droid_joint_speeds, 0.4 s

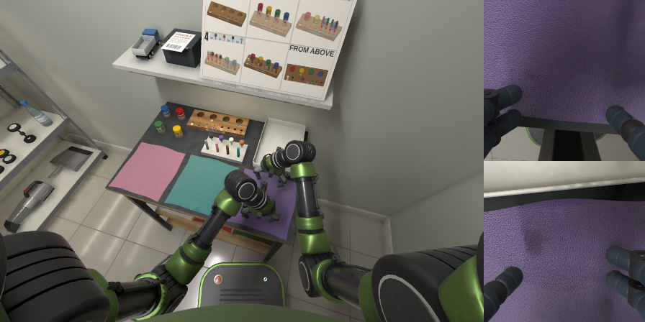R joints -6 3 112 37 -96 123, 483 -114 48, 0 0 -100, -28 -96 0, 69, tips 0 -44 145, 12 43 147, -12 43 147. L joints -39 -3 118 36 -96 123, 330 -64 49, 0 0 -100, -28 -96 0, 70, tips 0 44 146, 12 -43 147, -12 -43 147. Torso joints 595. Base. Head 0 57. Camera 102 -1 787, 54 0 -84, 0 -100 0

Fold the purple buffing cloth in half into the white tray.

[0.00, -0.03, -0.10, 0.00, 0.10, -0.08, 0.45, 0.000, 0.000, 0.000, 0.000, 0.000, 0.000, 0.000, 0.000, 0.000, 0.00, -0.03, -0.10, -0.01, 0.11, -0.08, 0.44, 0.000, 0.000, 0.000, 0.000, 0.000, 0.000, 0.000, 0.000, 0.000, 0.000, 0.000, 0.000, 0.000, 0.00, 0.00]
